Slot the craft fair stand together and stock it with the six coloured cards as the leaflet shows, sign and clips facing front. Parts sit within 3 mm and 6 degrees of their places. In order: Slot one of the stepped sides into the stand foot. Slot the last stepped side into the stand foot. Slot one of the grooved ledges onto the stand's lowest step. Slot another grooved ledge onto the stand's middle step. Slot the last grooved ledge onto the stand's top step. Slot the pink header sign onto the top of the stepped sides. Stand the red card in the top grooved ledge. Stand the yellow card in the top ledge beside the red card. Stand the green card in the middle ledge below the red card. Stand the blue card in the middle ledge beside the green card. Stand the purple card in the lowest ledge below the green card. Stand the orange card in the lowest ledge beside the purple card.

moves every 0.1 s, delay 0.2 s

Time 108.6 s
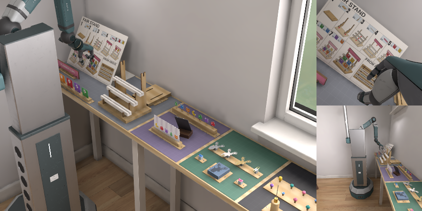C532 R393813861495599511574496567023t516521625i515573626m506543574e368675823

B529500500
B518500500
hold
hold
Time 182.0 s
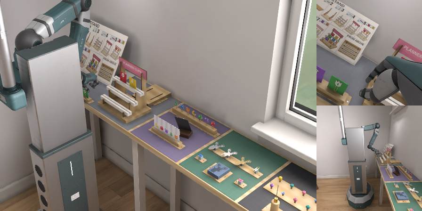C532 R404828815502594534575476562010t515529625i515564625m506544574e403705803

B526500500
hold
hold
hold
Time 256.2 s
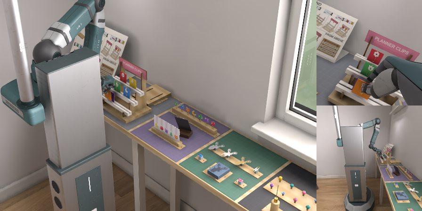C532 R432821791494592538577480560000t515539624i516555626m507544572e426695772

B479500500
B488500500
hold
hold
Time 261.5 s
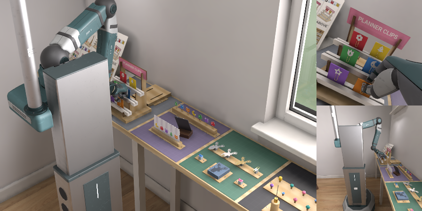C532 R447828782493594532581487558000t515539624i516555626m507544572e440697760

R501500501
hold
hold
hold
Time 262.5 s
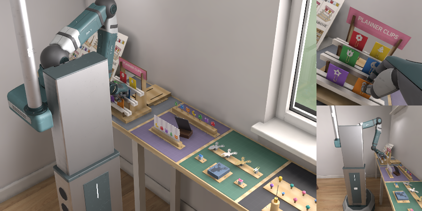C532 R448828783493594532581487558000t515539624i516555626m507544572e440697760

R501500500
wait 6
R500501500500500500500
hold
hold
hold
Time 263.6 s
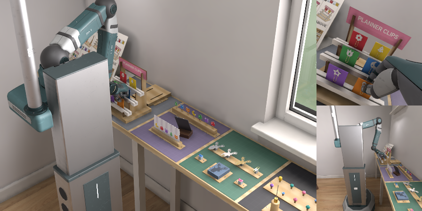C532 R448828783493595532581487558000t515539624i516555626m507544572e440697760

R499500499
R498500498
R498500498
R498501498
R498501498
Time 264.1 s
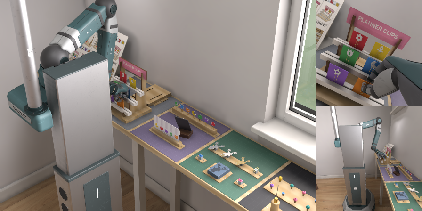C532 R448828782493595532581487558000t515539624i516555626m507544572e440697760

hold
R499500499
hold
hold
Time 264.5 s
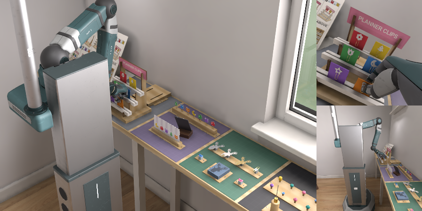C532 R447829782493595532581487558000t515539624i516555626m507544572e440697760

hold
R501500501
R502500502
hold
R501501501
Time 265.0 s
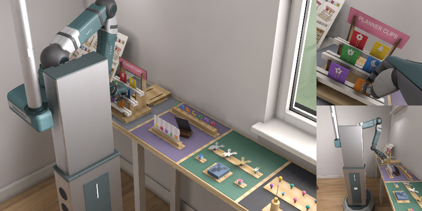C532 R447829782493595532581487558000t515539624i516555626m507544572e440697760

R501501501
R501500501
R501500501
hold
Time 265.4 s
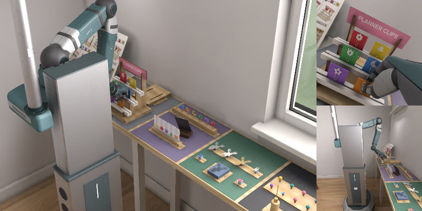C532 R448829782493595532581487558000t515539624i516555626m507544572e440697760

hold
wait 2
R501500501
hold
hold
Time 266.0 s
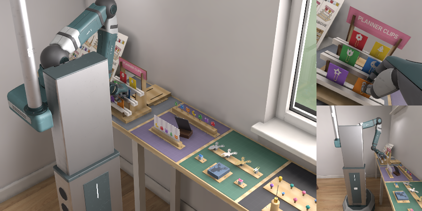C532 R448829782493595532581487558000t515539624i516555626m507544572e440697760

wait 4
Rt501499500i500501500
hold
hold
Ri500501500
hold
hold
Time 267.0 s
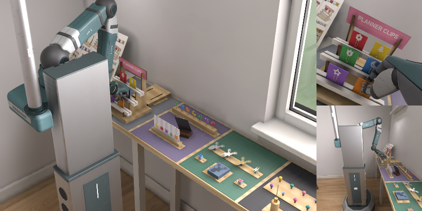C532 R448829783493595532581487558000t516538624i516556626m507544572e440697760

Ri500501500
Rt499500500
hold
hold
Ri500501500
Rt500499500
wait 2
Ri500501500
hold
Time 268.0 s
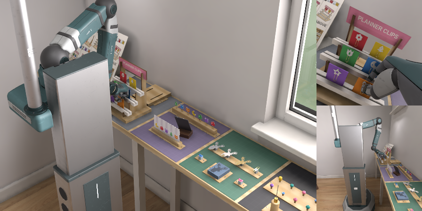C532 R448829783493595532581487558000t515537624i516558626m507544572e440697760

hold
hold
Ri500501500
hold
hold
hold
Ri500501500
hold
hold
hold
Ri500501500
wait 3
Ri500501500
R499499499
R499497499
R500493500
R500490500i500501500
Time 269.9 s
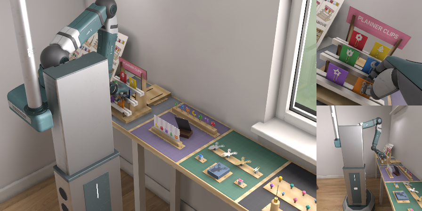C532 R448828782493595532581487558000t515537624i516561625m507544572e440696760

R500488500
R498485498
R496484497
R496489497i500501500
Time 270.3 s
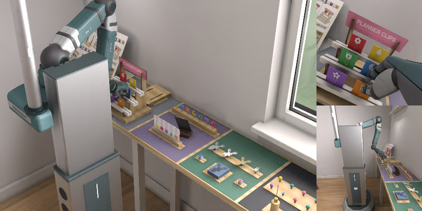C532 R448825782493595532581487558001t515537624i516562625m507544572e439693758

hold
hold
hold
R504496496500501500500t500484500i499509500m500500502
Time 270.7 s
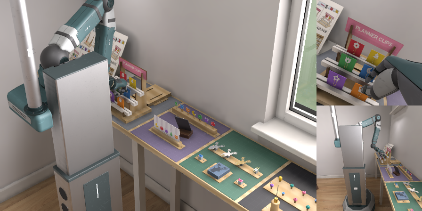C532 R447820781493594532581487558002t515537624i516562625m507544572e438688757

R508492492500503500500t500477500i499517500
R514488487500505500500i499515500
R518485483500507500500
R523479477500510500500
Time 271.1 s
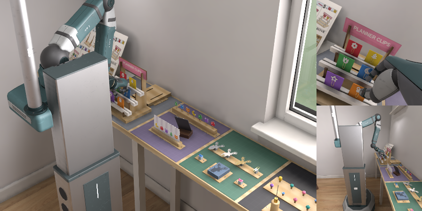C532 R448819780493595532582487556017t515525625i516571626m507544573e439687755

R527476473500511500500
R527476473500511500500
R525478476500510500500
R520483481500508500500
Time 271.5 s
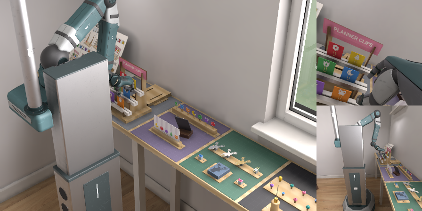C532 R457811772497594533588487545033t515514624i515579626m507544574e442679746

R515487485500506500500
R509493491
hold
hold
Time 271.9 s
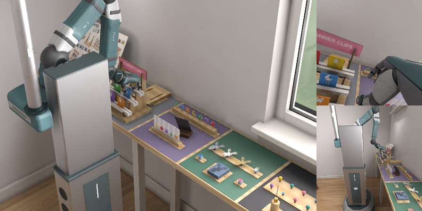C532 R466803763501594533593487534033t515514624i515579626m507544574e443670735

hold
R500500500
hold
hold
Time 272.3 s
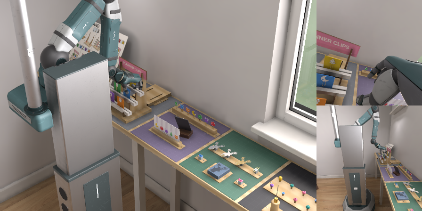C532 R467803763501594533593487534033t515514624i515579626m507544574e444670735

hold
hold
hold
hold
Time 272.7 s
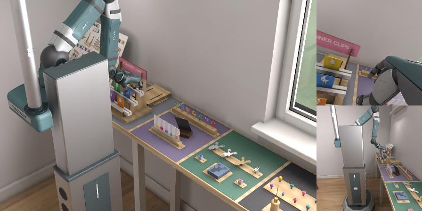C532 R467803763501594533593487534033t515514624i515579626m507544574e444670735

hold
hold
hold
hold
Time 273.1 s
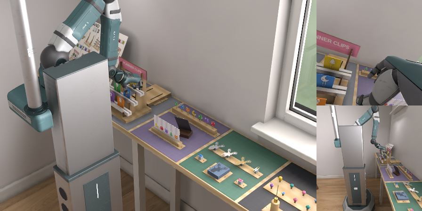C532 R467803763501594533593487534033t515514624i515579626m507544574e444670735

done
